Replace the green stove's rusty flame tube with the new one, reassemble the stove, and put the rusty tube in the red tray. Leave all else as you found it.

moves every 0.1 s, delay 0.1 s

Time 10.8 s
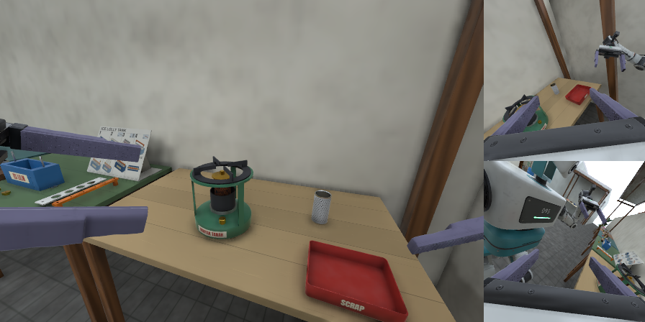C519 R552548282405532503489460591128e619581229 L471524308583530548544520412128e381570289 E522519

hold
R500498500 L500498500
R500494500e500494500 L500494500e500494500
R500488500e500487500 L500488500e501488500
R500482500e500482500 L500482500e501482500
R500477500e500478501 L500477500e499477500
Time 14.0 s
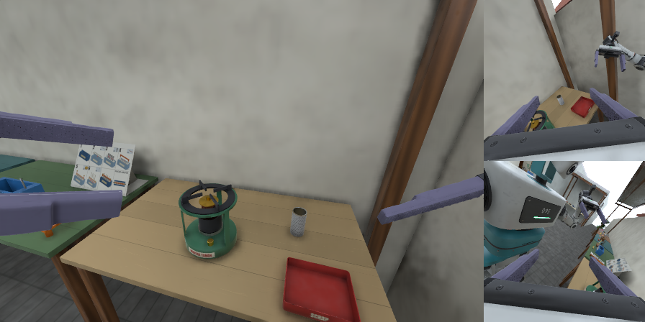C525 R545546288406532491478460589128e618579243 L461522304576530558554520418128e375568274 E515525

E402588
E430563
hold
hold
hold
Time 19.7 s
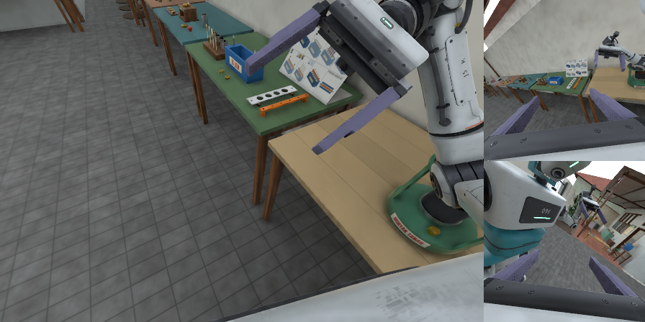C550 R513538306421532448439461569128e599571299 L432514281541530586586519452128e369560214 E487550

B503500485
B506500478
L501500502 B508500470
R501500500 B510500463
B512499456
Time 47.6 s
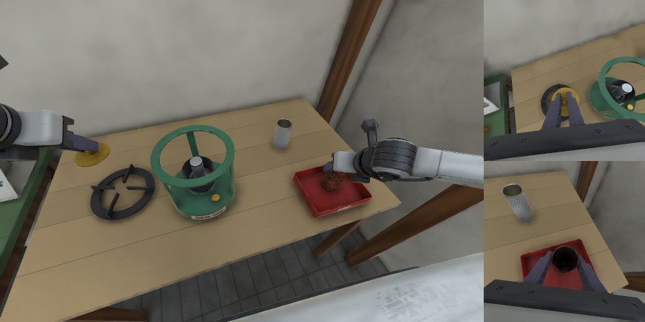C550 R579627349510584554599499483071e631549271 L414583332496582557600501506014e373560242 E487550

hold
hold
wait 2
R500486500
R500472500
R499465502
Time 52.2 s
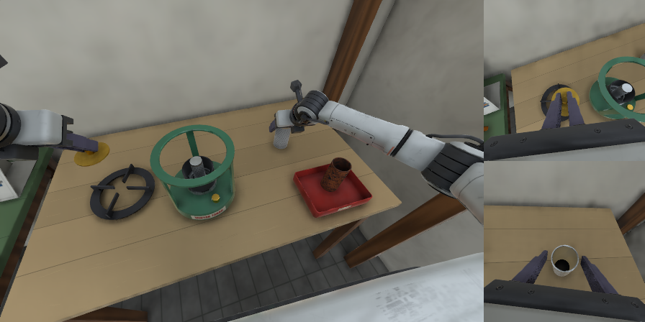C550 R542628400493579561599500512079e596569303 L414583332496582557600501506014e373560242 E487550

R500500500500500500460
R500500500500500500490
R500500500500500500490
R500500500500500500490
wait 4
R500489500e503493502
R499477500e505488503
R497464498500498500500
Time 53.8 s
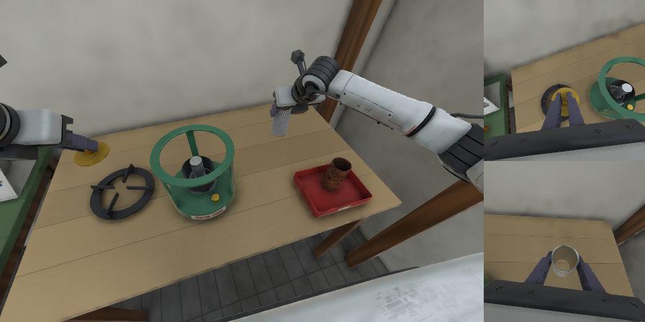C550 R535604395488579560598500519057e599559305 L414582332496582557600501506014e373560242 E487550

R467464476500492500500
R467465475499491500500
R467465475499491500500
R467465475500491500500
R466467474500490500500
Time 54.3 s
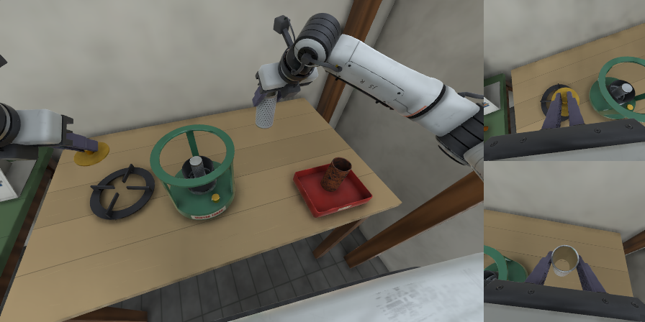C550 R517584382479579557594500534057e595553310 L414582332496582557600501506014e373560242 E487550

R465469472500490500500
R462474471500491501500
R460481469500491501500
R459489467500491500500
R457494467500491500500
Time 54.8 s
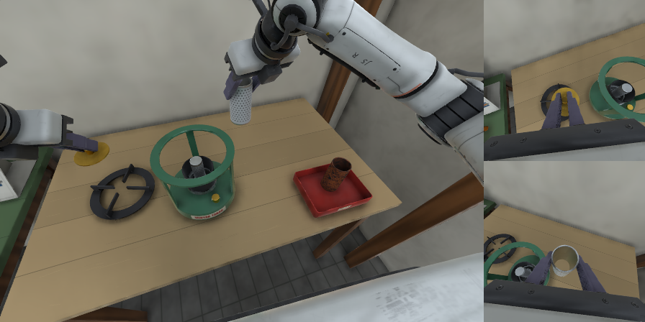C550 R497569367469579553586500550057e584547315 L414582332496582557600501506014e373560242 E487550

R457498467500491500500
R458500467500492500500
R462504469500493500500
R467508474499494501500
R477517482499495501500
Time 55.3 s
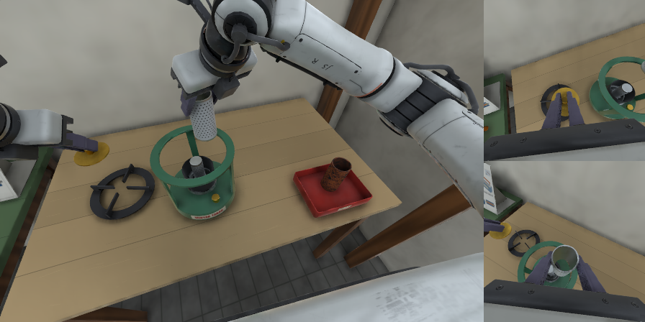C550 R474568349462579548578500563057e568546319 L414582332496582557600501506014e374560242 E487550

R487525490500497500500
R494523495500498500500
R498518498500498500500
R500512499
R501508500
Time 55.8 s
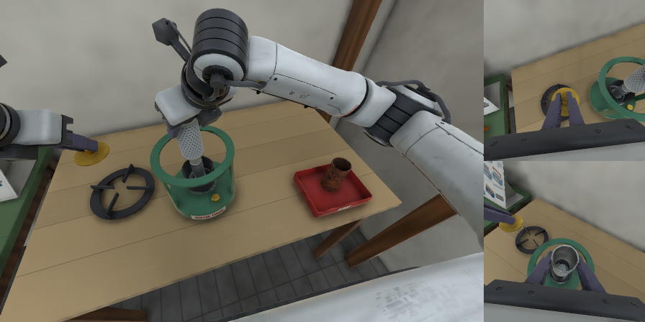C550 R467578343459579545574500568057e565552318 L414582332496582557600501506014e373560242 E487550

R501504500
R500502500
R500501500
hold
hold
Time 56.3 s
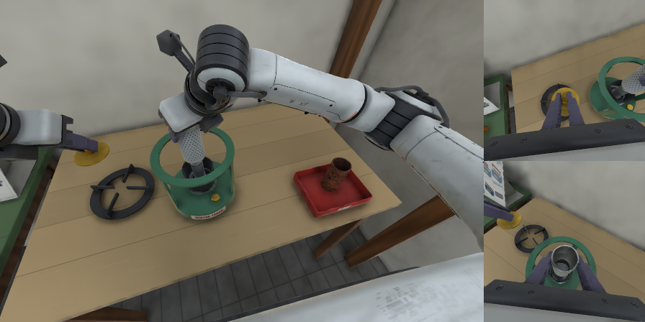C550 R467581343458579545574500568057e566553318 L414582332496582557600501506014e373560242 E487550

hold
R500510500
R500521499
R500530500
R500534500e507515495
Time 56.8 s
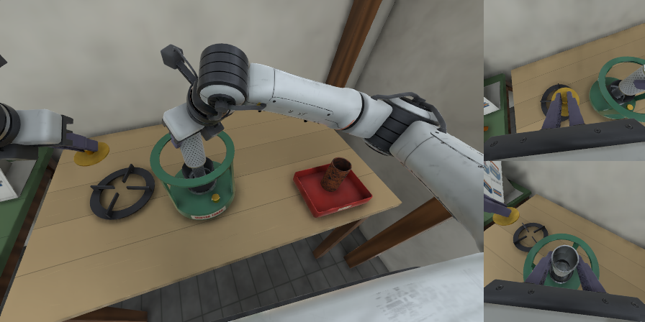C550 R467587343458579545574500568057e566556317 L414582332496582557600501506014e373560242 E487550

R500534500e506514495
R501531500
R501526500
R500520499
R499515499
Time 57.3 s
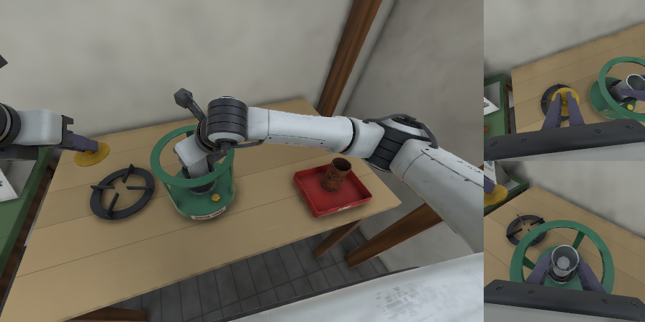C550 R467604343459579545574500568057e569564314 L414583332496582557600501506014e373560242 E487550

R500511499
R500508500
R500506500
R500503500
hold
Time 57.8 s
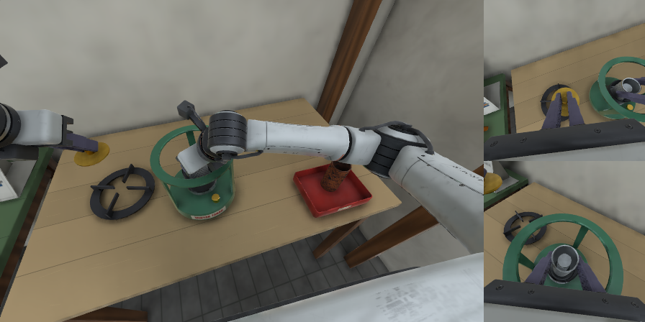C550 R467609343458579545574500568057e569567313 L414582332496582557600501506014e373560242 E487550

hold
R500501500500500500523
hold
hold
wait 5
R500487500
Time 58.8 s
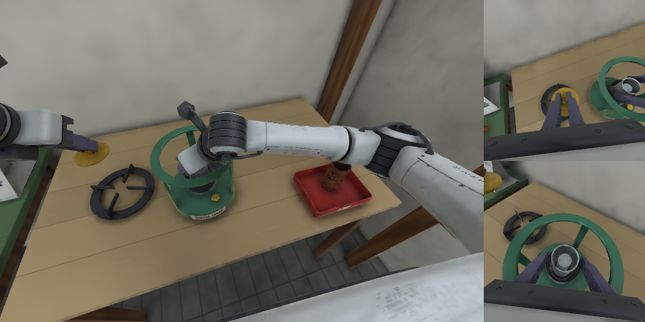C550 R467609343458579545574500568080e570567313 L414583332496582557600501506014e373560242 E487550

R500473500
R500462500500501500500
R502458500
R506464501499502500500
R512475503499503499500 L502500500
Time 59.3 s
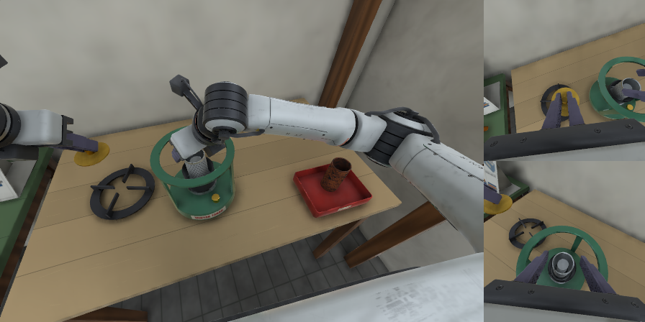C550 R467594343459579545574500567080e568560315 L414583332496582557600501506014e373560242 E487550

R522486506499503499500 L512500503500501500500
R531493507499504499500 L525500505500502500500
R542496510499506499500 L537501508500504500500
R548497511498506499500 L545501509500506500500
R550496512498507499500 L549501510500507500500
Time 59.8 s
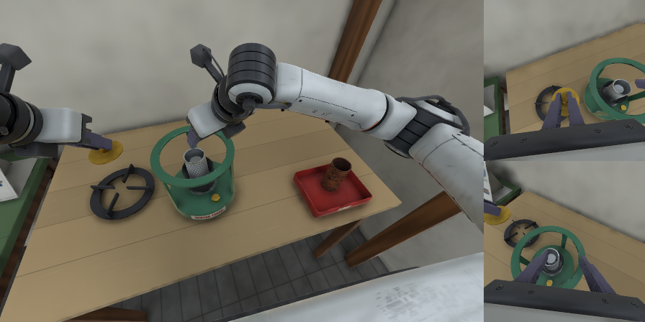C550 R482586346463580547579500561080e578556315 L424583334498582557600501503014e377562249 E487550

R550496512498507499500e538491488 L550501510500508500500
R550496512498507498500 L550501510500508500500
R550495512499507498500 L550502510500508499500
R545496510499505499500 L548503510501507499500
R539497509499504499500 L545505509501507500500
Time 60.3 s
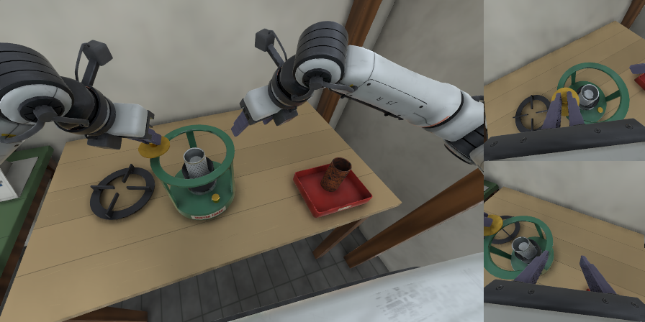C550 R509584353471583549586500551080e599552308 L451584339506582556599501489014e391565267 E487550

R530497507499503499500 L536507507500505500500
R521498505499502499500 L527509505500504500500
R511499502 L516511503
L508512501500502499500
L503509501500501499500
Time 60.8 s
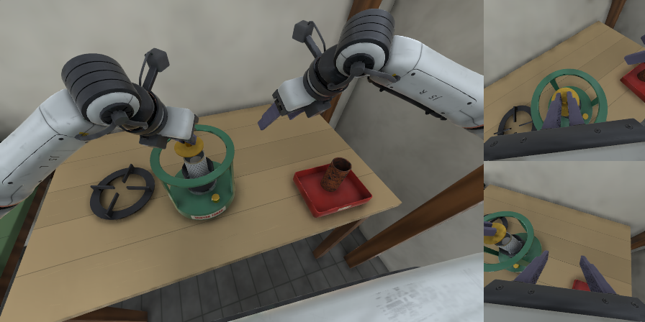C550 R524583356474584548589500547080e609550301 L469588343510582556598501480014e402567275 E487550

L501506500
L500503500
L500502500
hold
hold
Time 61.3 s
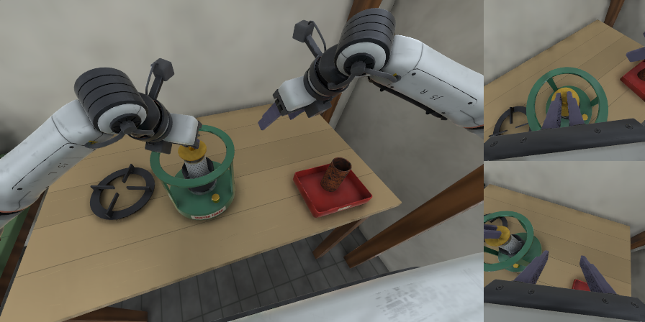C550 R524583356474584548589500546080e609550301 L469591343511582556598500480014e402568274 E487550

hold
L500501500
L500503500
L500504500
L500505500
L500505500
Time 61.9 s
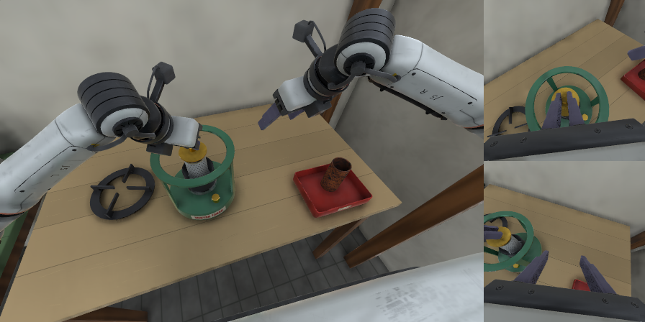C550 R524583356474584549589500546080e609550301 L470593343511582556598500480014e402569273 E487550

L500504500
L500504500
L499505500
L499505500
L500504500
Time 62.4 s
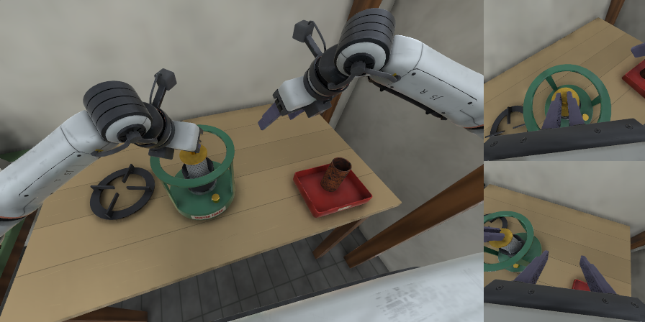C550 R524583356474584548589500546080e609550301 L469595343511582556598500480014e401570272 E487550

L501503500
hold
hold
L500500500500500500526
hold
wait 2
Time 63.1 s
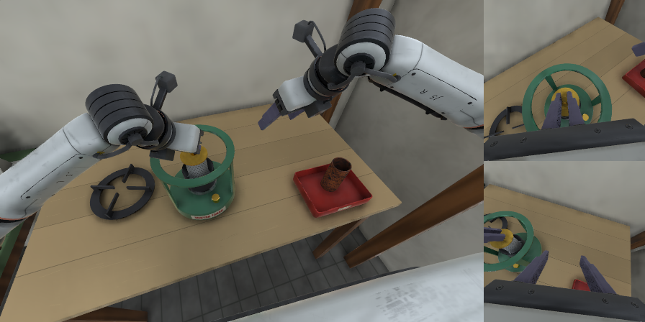C550 R524583356474584548589500546080e609550301 L470596343511582556598500480014e401571272 E487550

hold
hold
L500499500
hold
hold
L500500500
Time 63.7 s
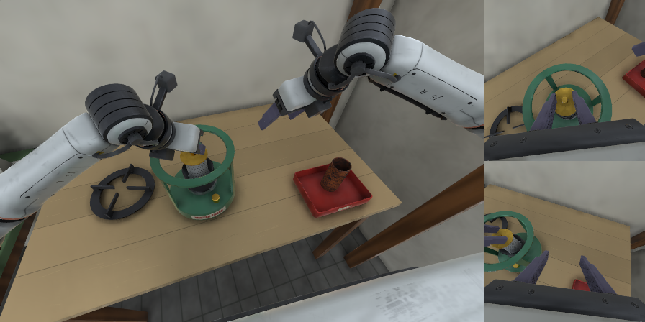C550 R524583356474584549589500546080e609550301 L469596343511582556598501480040e401571272 E487550

hold
L500498500
L500489500
L499478500
L490476498
L479481496500499500500
L466489494500498500500
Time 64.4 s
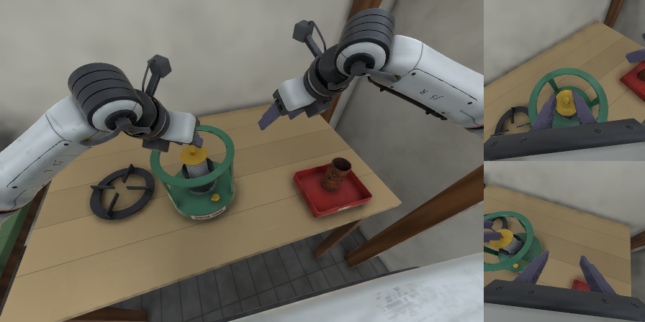C550 R524583356474584549589500546080e609550301 L468589343511582556598501480040e400567274 E487550

L457495492500498500500
L451500491500497500500e470501469
L450502490500497500500e471502465
L450504490499497500500
L451505491499497500500
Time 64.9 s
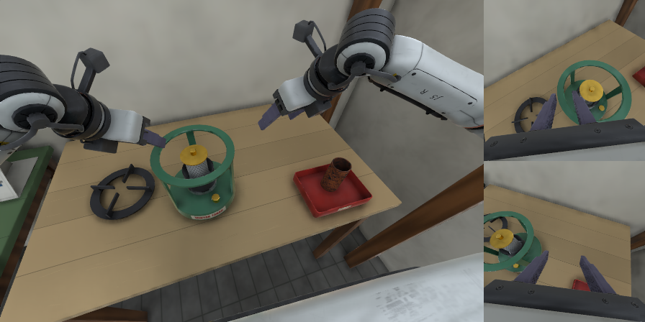C550 R524583356474584548589500547080e609550301 L445586339509582557599500484040e386566260 E487550

L453510492500497500500
L456516492500497500500
L460524492500497501500
L465531493500497501500
L470537494500496500500
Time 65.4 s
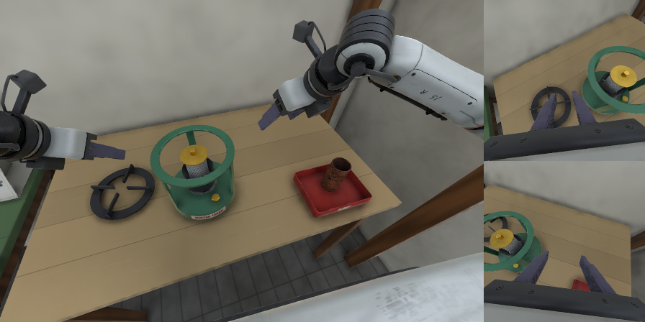C550 R524583356474584548589500547080e609551301 L420593334506582557599500489040e374564239 E487550

L474541496500496500500
L477544496500497500500
L479544496500498500500
L483539496500498500500
L487532497500498500500
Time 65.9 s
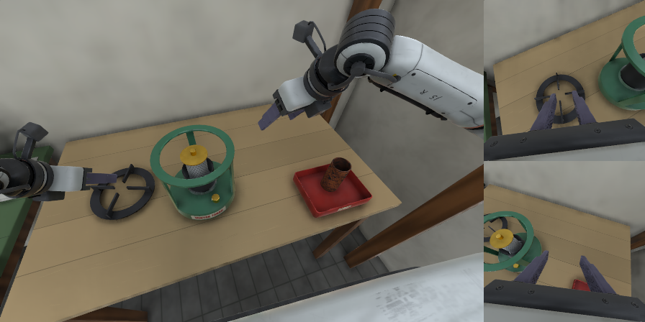C550 R524583356474584548589500547080e609551301 L405616332503582557600500495040e371566225 E487550

L490524498
L494517499
L497512500
L498510500500499500500
hold
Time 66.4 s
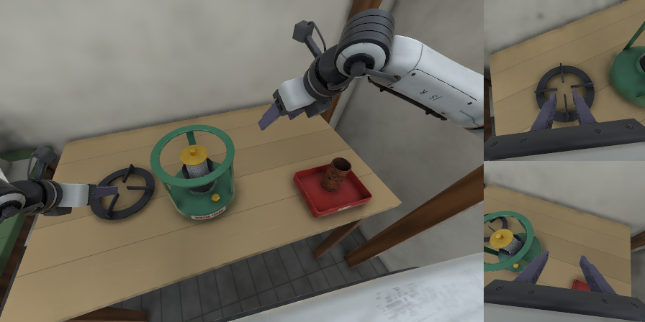C550 R524583356474584549589500546080e609551301 L401628331502582557600500497040e372568222 E487550

hold
hold
L500500500
L500502500
L500510502
L501518504
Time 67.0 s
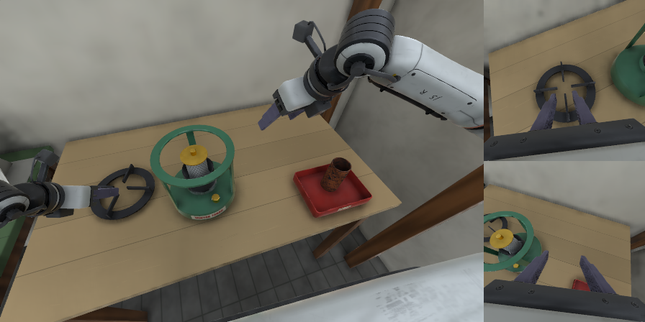C550 R524583356474584549589500546080e609550301 L400630331501582557600500498040e372569222 E487550

L501523505499501500500
L501523505
L500519504500500501500
L500515503
L500511502
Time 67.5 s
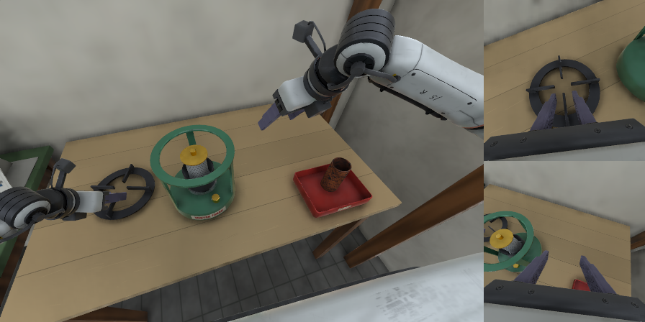C550 R524583356474584548589500546080e609551301 L401641333502583556600500497040e375574225 E487550

L500508502
hold
L500501501
hold
hold
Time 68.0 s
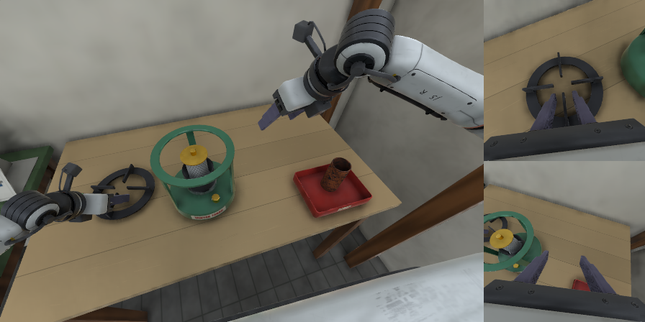C550 R524583356474584549589500546080e609550301 L401645334501582557600501497040e377576225 E487550

L500500500500500500460
hold
hold
hold
hold
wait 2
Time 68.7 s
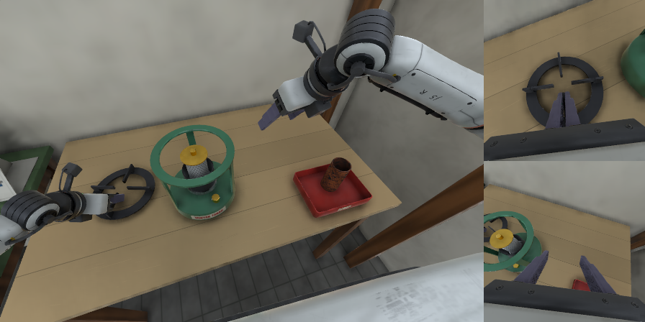C550 R524583356474584549589500546080e609551301 L401645334501582557600500497006e377576225 E487550

hold
L500489500
L500477500
L501462501501502500500
L503454500501504500500
R500500500 L505449501500505500500e490479502
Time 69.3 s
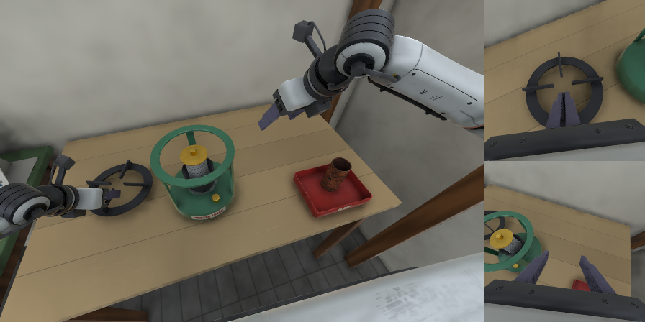C550 R524583356474584548589500546080e609550301 L401636334502583556600501496006e375573225 E487550

L507448501500505500500e491479504
L509448501501506500500
L510448500501507499500
L511448500500507499500
L513450501500507500500
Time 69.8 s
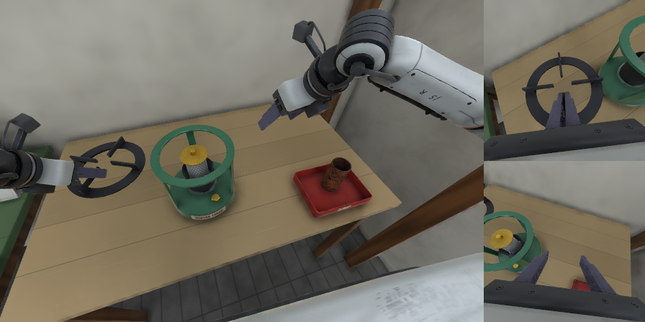C550 R524583356474584549589500546080e609551301 L405608334508583556599500485006e371563228 E487550

L519455502501506500500
L526463501501506500500
L533473501500506500500
L539481502500506500500
L545489502501507500500
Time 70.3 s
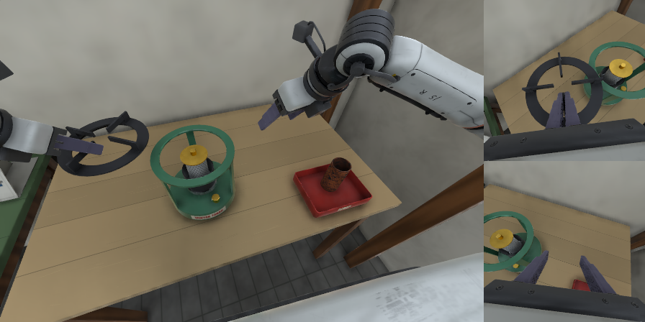C550 R524583356474584549589500546080e609551301 L417586334515583554596500473006e372559238 E487550

L549496501501507499500
L552499501500507499500
L553499502500507499500
L553500502501507499500
L551502501501506500500
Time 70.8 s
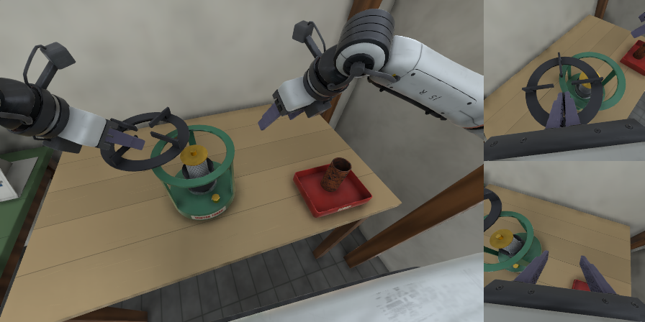C550 R524583356475584549589500546080e609551301 L444583335522583551592500461006e381563255 E487550

L543505501501505500500
L533507501
L521510500500502499500
L512511500500502499500
L505509500
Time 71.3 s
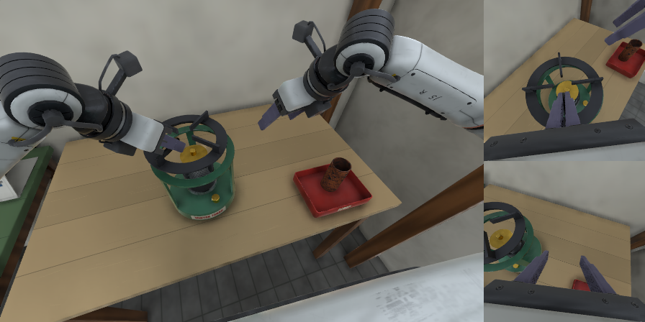C550 R524583356474584549589500546080e609551301 L465587335525583550589501454006e391566266 E487550

L501506500
L500503500
L500502500
hold
hold
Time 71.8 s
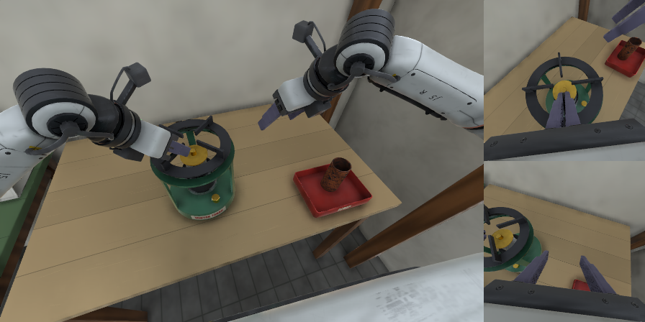C550 R524583356474584548589500546080e609551301 L466590335526582550588500453006e392568265 E487550

hold
L499500499
L499502499500500499500
L500504499
L500504500500500499500
L500504500
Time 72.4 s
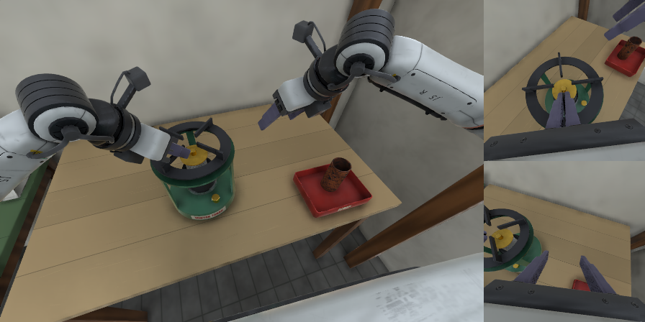C550 R524583356474584548589500546080e609551301 L466592335527582550588499453006e391568264 E487550

L500504500
L500504500
L500504500
L500505500
L500505500
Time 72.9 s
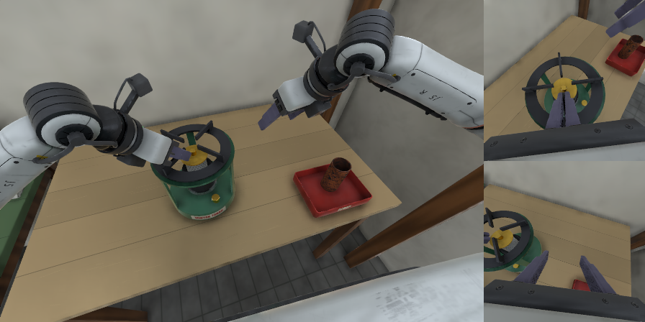C550 R524583356474584548589500546080e609551301 L466594335527582550588499453006e391570263 E487550

L500503500
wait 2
L500500500500500501540
L500500500500500501540
L500500500500500500540
L500500500500500500540
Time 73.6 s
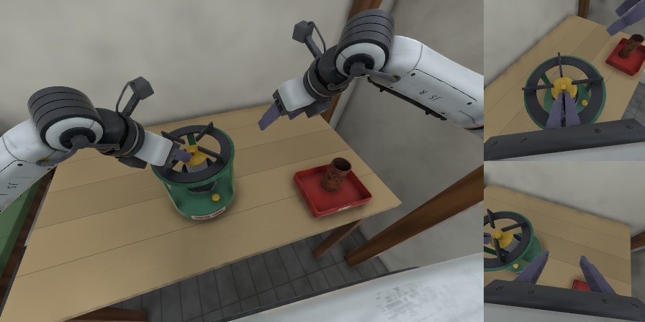C550 R524583356474584549589500546080e609551301 L466595335527582550588499453006e391570263 E487550

L500500500500500501540
L500500500500500501528
L500500500500500500500
hold
hold
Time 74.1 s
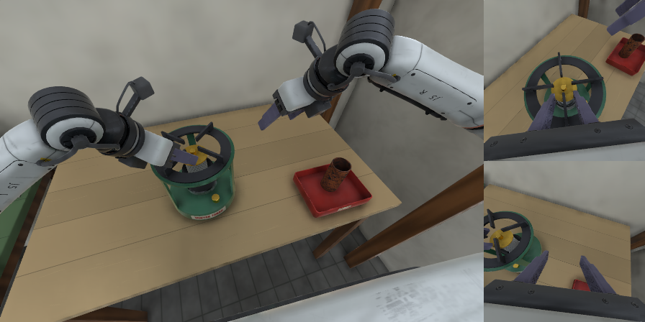C550 R524583356474584548589500546080e609551301 L466595335527583550588499453046e391570263 E487550

hold
hold
hold
L500487500500500500530
L499473500
L495467498
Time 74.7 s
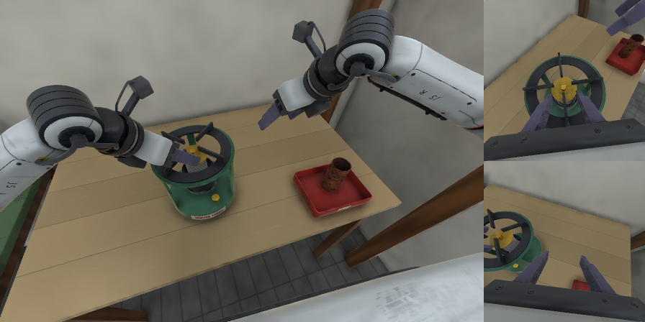C550 R524583356474584548589500546080e609551301 L466593335527582550588499453072e391569264 E487550

L488468496
L475472493
L463476491
L455481489
L453485488
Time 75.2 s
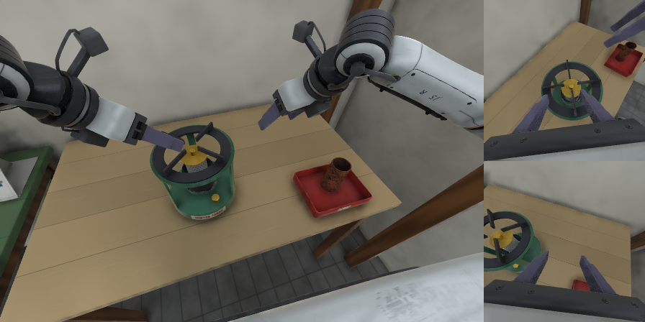C550 R524583356474584548589500547080e609551301 L455577333527582550588499453080e385561262 E487550

L458488489
L465490491
L475493494
L483496496
L491498498
